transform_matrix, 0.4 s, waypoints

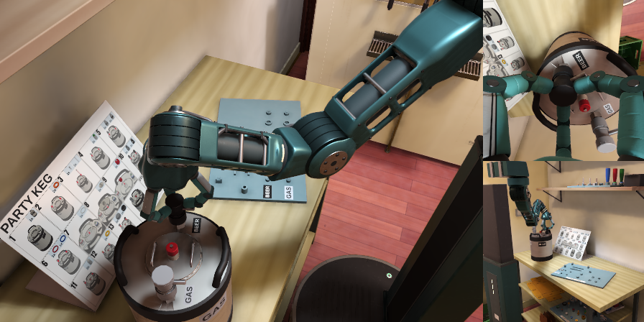R 531 238 1087, 0 0 -100, -61 79 0, 29, tips 0 -23 136, 20 11 135, -19 11 136. Base. Camera 321 665 1705, 14 -67 -73, -98 -20 0
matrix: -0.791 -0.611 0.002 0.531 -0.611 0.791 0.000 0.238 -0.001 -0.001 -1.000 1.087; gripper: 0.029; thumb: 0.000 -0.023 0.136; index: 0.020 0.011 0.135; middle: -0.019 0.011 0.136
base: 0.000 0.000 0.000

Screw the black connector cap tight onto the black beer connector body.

matrix: -0.709 -0.705 0.001 0.532 -0.705 0.709 0.003 0.238 -0.003 0.002 -1.000 1.088; gripper: 0.032; thumb: 0.000 -0.024 0.136; index: 0.021 0.011 0.135; middle: -0.020 0.011 0.136
